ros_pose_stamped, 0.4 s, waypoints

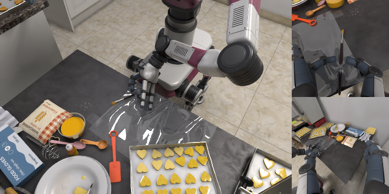R 508 -318 321, 64 62 -45, 65 -75 -12, 126, tips 0 -75 145, 23 74 147, 0 74 147, -23 74 147. L 511 59 12, 70 -20 -68, -43 -88 -19, 21, tips 0 22 129, 23 -101 131, 0 -17 130, -23 -101 131. Camera 936 420 755, -48 -34 -81, -58 82 0
right_pose: {position: {x: 0.5076, y: -0.3180, z: 0.3209}, orientation: {x: -0.809, y: -0.264, z: -0.472, w: 0.231}}
right_gripper: {position: 0.1261}
right_thumb: {thumb_x: 0.0000, thumb_y: -0.0753, thumb_z: 0.1451}
right_index: {index_x: 0.0230, index_y: 0.0736, index_z: 0.1467}
right_middle: {middle_x: 0.0000, middle_y: 0.0736, middle_z: 0.1467}
right_ring: {ring_x: -0.0230, ring_y: 0.0736, ring_z: 0.1467}
left_pose: {position: {x: 0.5106, y: 0.0585, z: 0.0123}, orientation: {x: 0.884, y: -0.244, z: 0.399, w: 0.003}}
left_gripper: {position: 0.0213}
left_thumb: {thumb_x: 0.0000, thumb_y: 0.0219, thumb_z: 0.1289}
left_index: {index_x: 0.0230, index_y: -0.1009, index_z: 0.1308}
left_middle: {middle_x: 0.0000, middle_y: -0.0171, middle_z: 0.1305}
left_ring: {ring_x: -0.0230, ring_y: -0.1009, ring_z: 0.1308}

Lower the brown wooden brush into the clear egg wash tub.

right_pose: {position: {x: 0.5078, y: -0.3179, z: 0.3208}, orientation: {x: -0.809, y: -0.264, z: -0.472, w: 0.231}}
left_pose: {position: {x: 0.5106, y: 0.0585, z: 0.0063}, orientation: {x: 0.884, y: -0.244, z: 0.398, w: 0.003}}
left_gripper: {position: 0.0123}
left_thumb: {thumb_x: 0.0000, thumb_y: 0.0176, thumb_z: 0.1280}
left_index: {index_x: 0.0230, index_y: -0.1000, index_z: 0.1317}
left_middle: {middle_x: 0.0000, middle_y: -0.0103, middle_z: 0.1284}
left_ring: {ring_x: -0.0230, ring_y: -0.1001, ring_z: 0.1316}
